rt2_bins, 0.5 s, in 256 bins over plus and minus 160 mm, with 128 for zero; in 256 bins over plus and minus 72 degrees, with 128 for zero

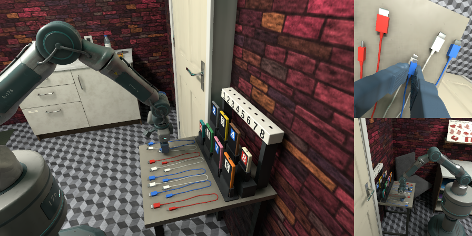R 624 128 752, 0 14 -99, 1 99 14, 9. Base. Camera 559 -602 1360, 15 84 -52, 97 -22 -6

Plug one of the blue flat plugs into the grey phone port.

0 139 117 158 123 126 157 255 128 128 128
